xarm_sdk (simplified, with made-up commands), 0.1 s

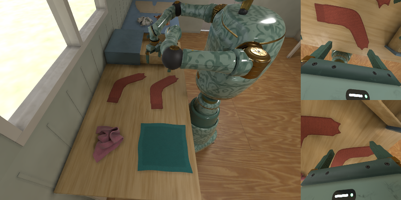R 450 -186 168, -1 0 -100, -70 -72 0, 110. L 345 -48 222, 0 0 -100, 0 -100 0, 110. Base. Camera 434 749 813, 2 -63 -77, -100 -6 2
right.set_servo_cartesian([450.3, -186.3, 167.6, 179.8, 0.6, -44.3])
right.set_gripper_position(850)
left.set_servo_cartesian([345.4, -47.6, 222.1, -179.9, 0.0, 0.0])
left.set_gripper_position(850)
base.move(0.0, 0.0, 0.0)

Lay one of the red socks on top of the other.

right.set_servo_cartesian([450.2, -185.3, 167.8, 179.7, 0.5, -44.3])
left.set_servo_cartesian([345.2, -46.6, 222.3, -180.0, 0.0, 0.0])
base.move(6.0, -24.3, -0.1)
